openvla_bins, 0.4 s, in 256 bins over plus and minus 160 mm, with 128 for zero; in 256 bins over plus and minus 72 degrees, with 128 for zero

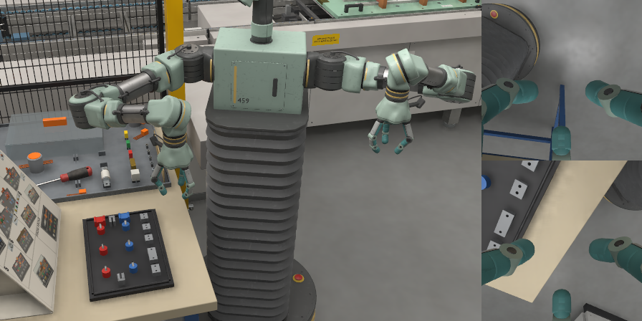R -176 77 1636, -3 83 55, 96 -12 23, 53, tips 0 -35 147, 30 17 147, -30 17 147. L 404 -42 1645, -3 83 56, 82 33 -46, 47, tips 0 32 146, 27 -16 146, -27 -16 147. Base. Camera 2027, 3 -83 -56

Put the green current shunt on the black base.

93 124 144 128 126 127 97 128 128 128 128 128 128 128 128 128 128 128 128 128 128 128 84 128 128 128 128 128 128 128 128 128 128 128 128
